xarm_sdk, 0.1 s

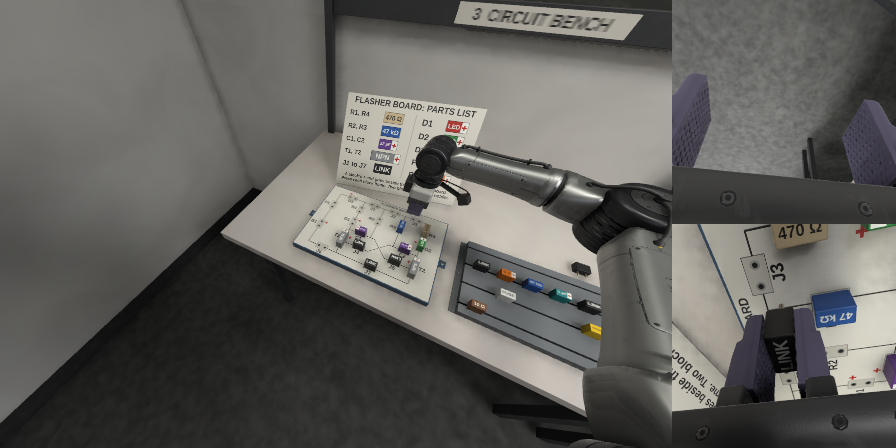R 529 -427 72, -1 0 -100, -61 79 1, 17. L 526 452 263, 0 0 -100, 64 -77 0, 94. Base. Head -25 52. Camera 228 -32 554, 56 -26 -79, -42 -91 0
right.set_servo_cartesian([529.4, -426.8, 71.9, 179.6, -0.4, -142.1])
right.set_gripper_position(155)
left.set_servo_cartesian([526.0, 451.9, 263.4, -180.0, -0.2, 39.8])
left.set_gripper_position(850)
base.move(0.0, 0.0, 0.0)
head.move(-24.9, 51.9)

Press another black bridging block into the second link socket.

right.set_servo_cartesian([575.4, -410.7, 59.9, 180.0, -0.2, -141.6])
right.set_gripper_position(2)
left.set_servo_cartesian([525.7, 452.2, 264.2, -180.1, -0.2, 39.8])
base.move(0.1, 0.0, 0.0)
